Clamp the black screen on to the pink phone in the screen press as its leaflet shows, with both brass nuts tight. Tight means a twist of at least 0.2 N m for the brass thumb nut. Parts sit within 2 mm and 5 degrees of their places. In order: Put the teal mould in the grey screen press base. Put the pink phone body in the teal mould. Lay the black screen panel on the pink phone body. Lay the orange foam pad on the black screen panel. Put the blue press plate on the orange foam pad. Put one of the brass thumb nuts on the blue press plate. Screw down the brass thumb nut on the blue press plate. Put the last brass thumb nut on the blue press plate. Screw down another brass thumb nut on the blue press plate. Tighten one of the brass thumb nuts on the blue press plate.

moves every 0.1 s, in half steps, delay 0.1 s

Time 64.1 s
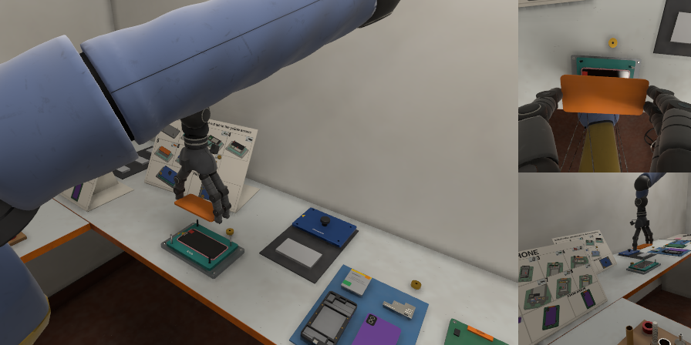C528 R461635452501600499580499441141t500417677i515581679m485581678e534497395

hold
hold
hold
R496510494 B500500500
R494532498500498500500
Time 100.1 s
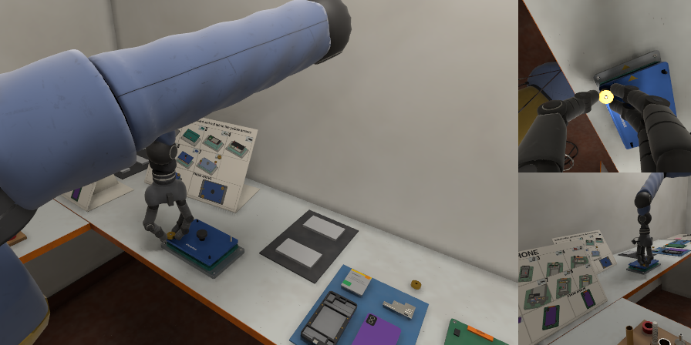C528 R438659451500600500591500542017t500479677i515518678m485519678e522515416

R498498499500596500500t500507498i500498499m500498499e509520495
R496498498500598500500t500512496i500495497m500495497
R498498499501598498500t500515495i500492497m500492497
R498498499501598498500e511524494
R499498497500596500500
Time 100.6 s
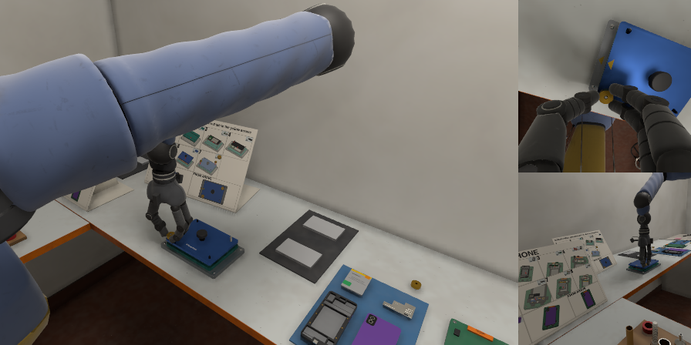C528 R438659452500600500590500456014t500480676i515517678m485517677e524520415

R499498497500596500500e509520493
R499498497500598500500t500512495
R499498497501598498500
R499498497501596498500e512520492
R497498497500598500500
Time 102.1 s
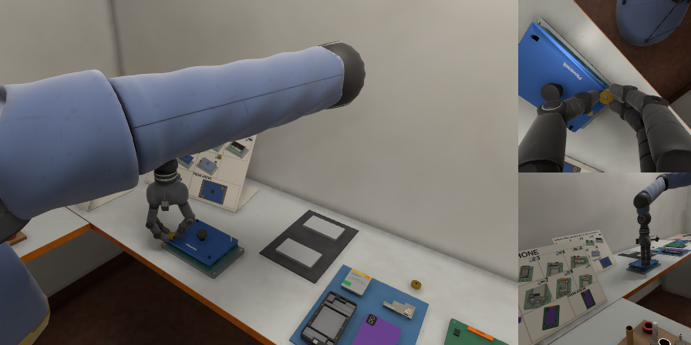C528 R439659452500600501400500501014t500480676i515516678m485517677e530535411

R496498498500598500500
R496498498500598500500
R494498498500596500500
R496498498500596500500e506514496
R496498498500576500500t500506498i500496499m500497499
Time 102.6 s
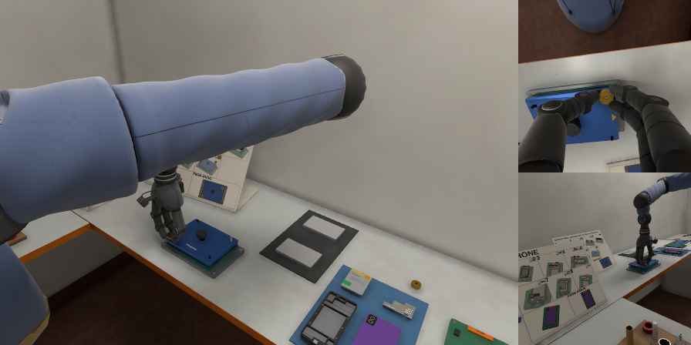C528 R439659451500600500438500578014t500480676i515516678m485517677e531540410

R496498500501538498500t500500501i500499500m500499500
Rt500499500i500502500m500502500
R498498499t500498500i500503500m500503500
R498498499500500500500t500497499i500505500m500504500
Rt500494499i500509500m500507500
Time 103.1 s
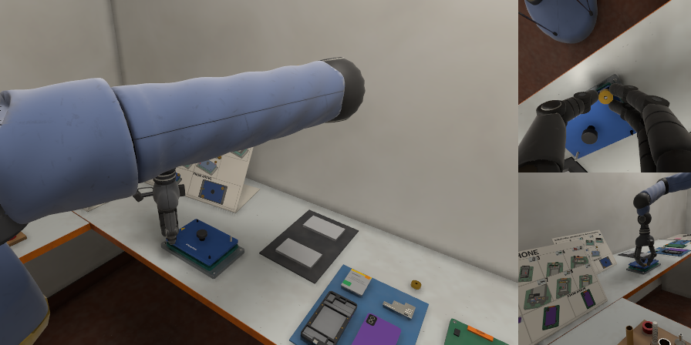C528 R439659451500600500468500595017t500478677i515518678m485519677e531541410

Rt500494500i500509500
Rt500496500i500505500
hold
Rm500501501
R498496499500478500500m500501501
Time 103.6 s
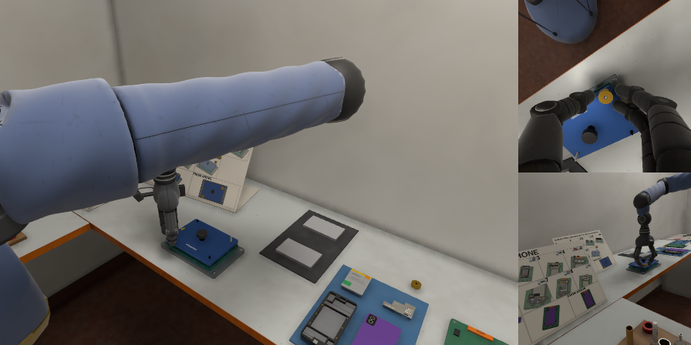C528 R439659451500600500468500595031t500472676i515527678m485525677e531541410

R498492499500440500500e503486497
R498490499500414500500e503480497
R498490499500404500500e501480498
R498494499500404500500e498486499
R497492501500404500500
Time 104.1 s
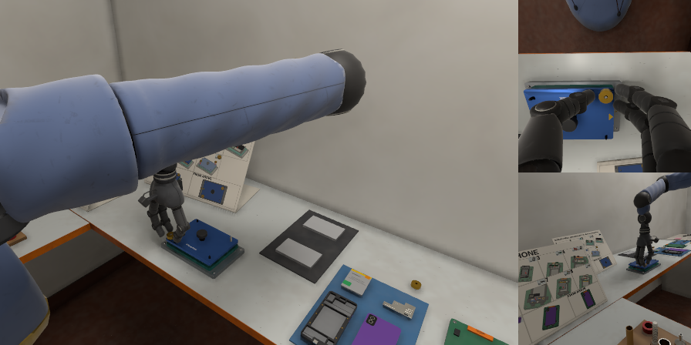C528 R439658451500600501418500557032t500472676i515527678m485526678e531537410

R497498501498402499500
R498500499498402499500e497486503
R497496501500404500500
R497496501500404500500
R498498499500404500500e501488498
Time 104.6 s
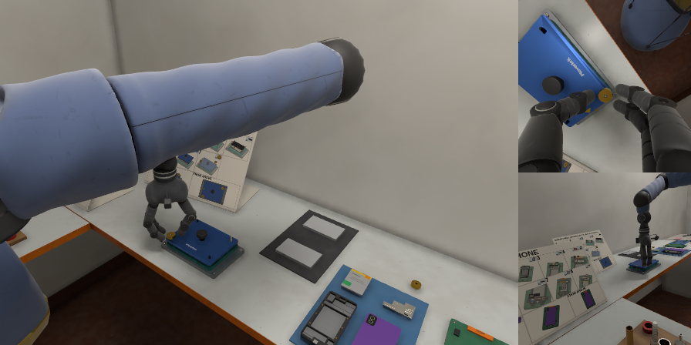C528 R439658452500600500404500472032t500472676i515527678m485526678e530533411

R496498500500402500500
R496496500500402500500e497484501
R496496500500404500500
R498498499500404500500e495484502
R496498498500404500500
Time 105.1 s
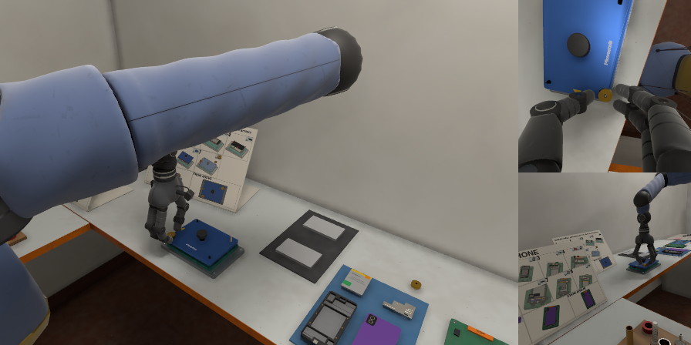C528 R439658452500600500462500408032t500472676i515527678m485526678e528528412

R496496498500404500500
R496498498500402500500e492484503
R496498498500402500500
R496498498500404500500
R498496499500404500500e496484500
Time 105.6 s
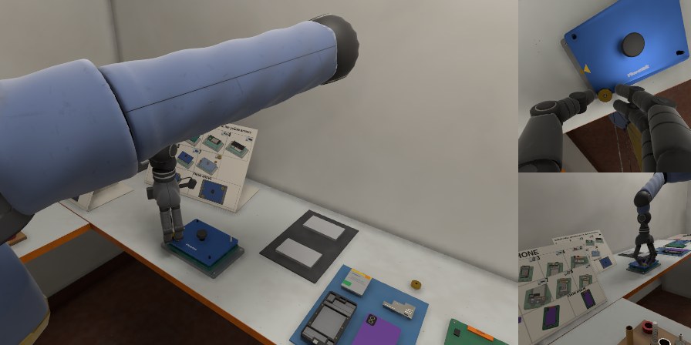C528 R438658452500600501548500412032t500472676i515527678m485526678e526523414

R498498499500404500500
R496500498498404499500
R497504497498402499500e497488503
R496504498500402500500
R496504498500414500500
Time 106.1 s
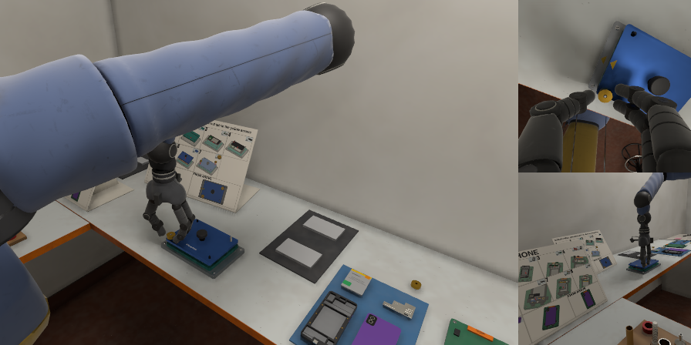C528 R438659452500600500598500483032t500472676i515527678m485526678e524519415

R498502499500450500500
hold
hold
hold
Rt500504500i500495500m500494500
R497496497
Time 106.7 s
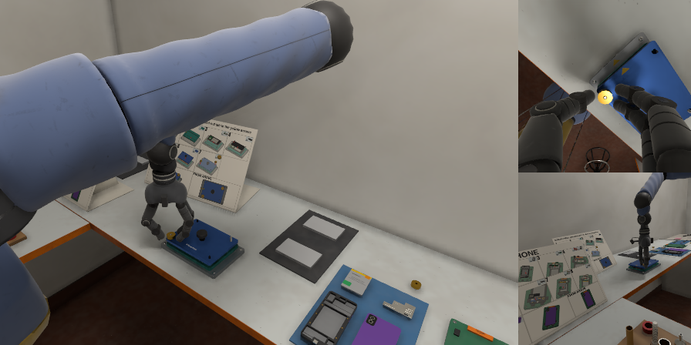C528 R438659452500600500599500514032t500472676i515527678m485526678e523518416

Rt500504500
Rt500504500i500495500m500494500
Rt500504500i500495500m500494500
Rt500504500m500494500
Rt500499500i500495500m500494500
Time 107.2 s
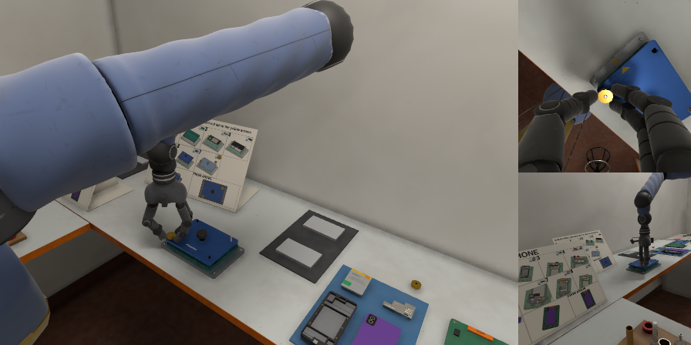C528 R438659451500600500599500513019t500478676i515520678m485518678e523518416

Rt500501499i500499499m500498499
Rt500506498i500496498m500496498
Rt500511496i500494497m500494496
Rt500512496i500492498m500492497
Ri500492497
R498496499500512500500e501498498
R497496501500548500500
R497496501500580500500
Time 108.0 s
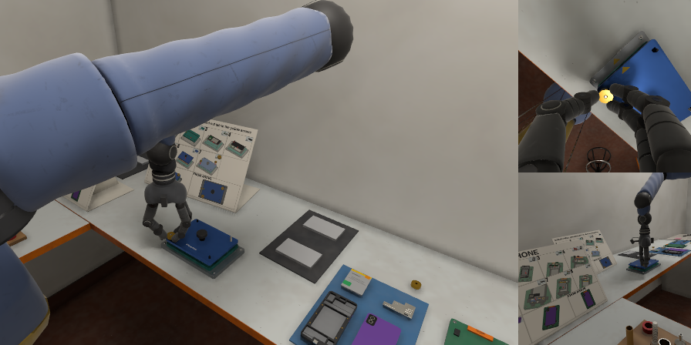C528 R438659451500600500599500510013t500480676i515517677m485514678e523518416

R497496501500596500500e512522492
R497498501501598498500
R498498499501598498500
R500496500501598498500e512520492
R500496500502598501500
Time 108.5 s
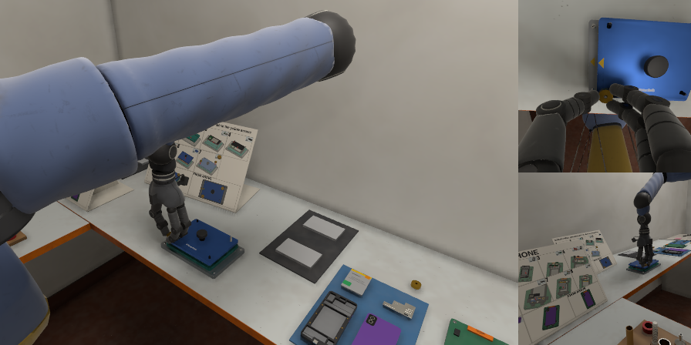C528 R438659452500600500575500434013t500480676i515517677m485514678e525523415

R500498500500598500500e513518490
R501498498501598498500
R501498498501596498500
R501498498500596500500e508520492
R501496498500598500500
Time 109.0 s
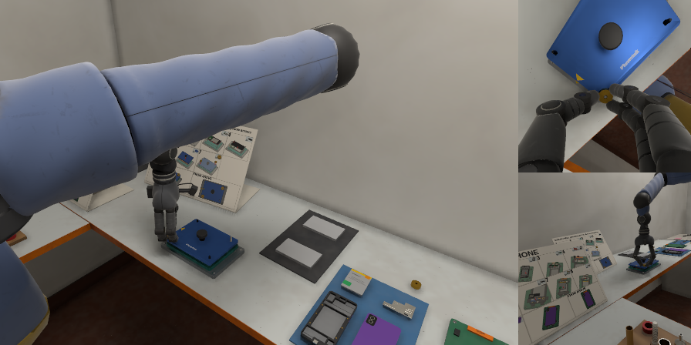C528 R438659452500600500495500400013t500480676i515517677m485514678e527528413

R500498496501598498500
R500498496501598498500e507518494
R500496496500596500500
R500498496500596500500
R500498496500598500500e508516492
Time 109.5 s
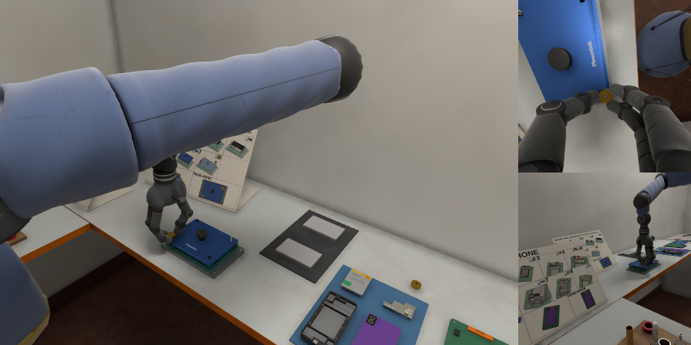C528 R439659452500600501419500442013t500480676i515517677m485514678e529532412

R498498495498598499500
R498498495498596499500
R498498495500596500500
R496498494501598498500e507516494
R496498494501598498500
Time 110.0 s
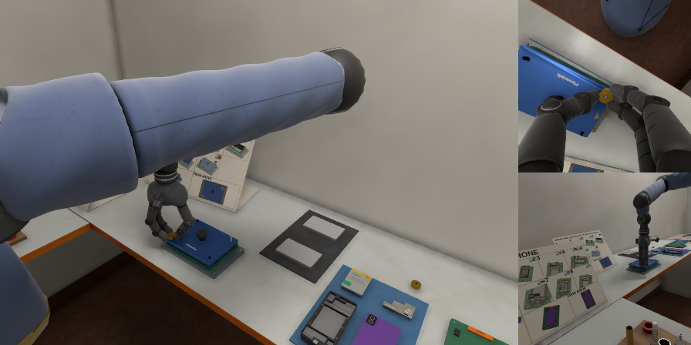C528 R439659452500600500404500527013t500480676i515517677m485514678e531537410

R496498494500596500500
R495498496500596500500e508518492
R495498496500598500500
R493498495500598500500e503512497
R493498495500596500500t500509497i500493498m500494498
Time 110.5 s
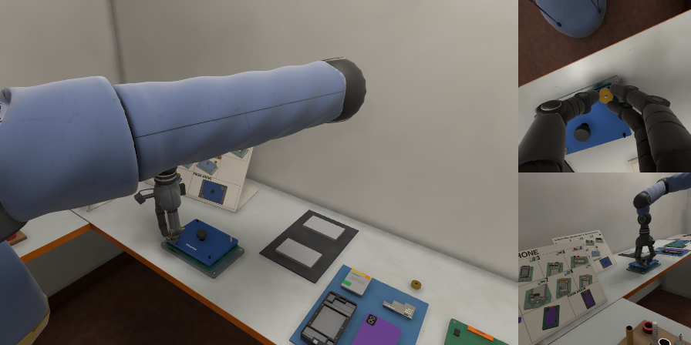C528 R439659452500600501461500592013t500480676i515517677m485514678e531541409

R494498498500568500500t500504499i500497499m500497499
R494498498500530500500t500499500i500501500m500501500
R494498498500506500500t500498500i500502500m500502500
Rt500497500i500503500m500503500
R496498498t500496500i500504500m500504500
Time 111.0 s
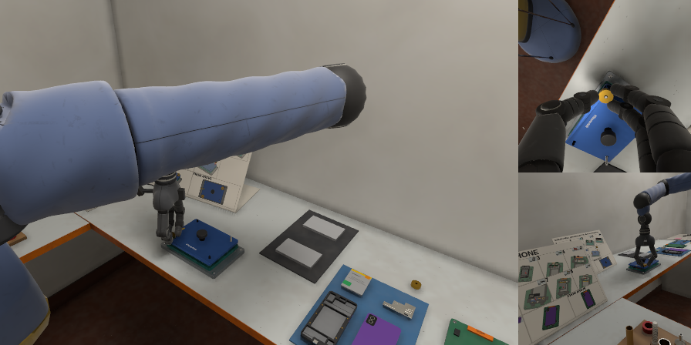C528 R439659451500600500510500600016t500479676i515519678m485516678e532543409

Rt500493500i500507500m500511500
Rt500496500m500512500
Rm500508500
Rm500503500
Rm500499500
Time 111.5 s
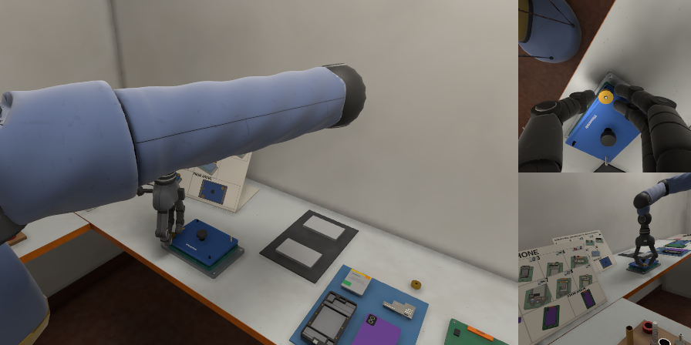C528 R438659451500600500509500600032t500472676i515526678m485527678e532543409

R498496499500470500500
R498492499500430500500e501486498
R498490499500408500500
R497490501500402500500
R498492499500402500500e501482498
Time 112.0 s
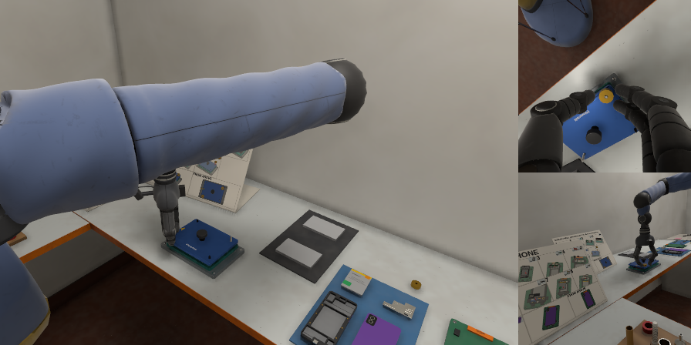C528 R439659451500600501468499595032t500472676i515527678m485527678e532541409

R498494499498402499500e499480502
R498496499498402499500
R497496501500404500500e497486501
R497498501500402500500
R497498501500402500500
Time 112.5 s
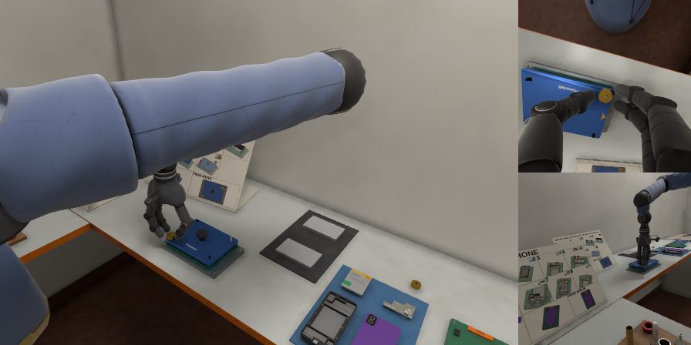C528 R439658451500600500406500534031t500472676i515527678m485527678e531536410

R498498499500400500500e501486498
R497496501500400500500
R496496500500400500500
R496498500500402500500e494484504
R498498499500400500500
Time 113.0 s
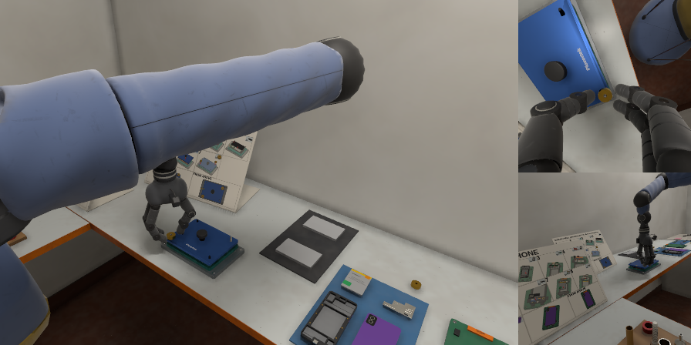C528 R439658452500600500416500446031t500472676i515527678m485527678e529532411

R497496501500400500500
R496498498500402500500e495486502
R496498498500402500500
R496498498500400500500
R496498498500400500500e495484502
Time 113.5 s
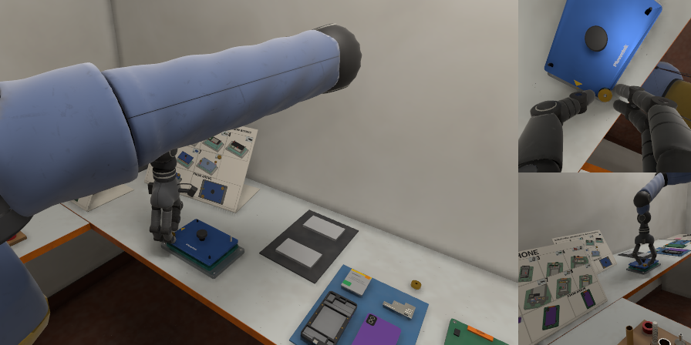C528 R438658452500600500492500400031t500472676i515527678m485527678e528527413

R496500498500400500500
R496502498500400500500
R497504497500402500500e495488502
R496504498500402500500
R496502498500426500500
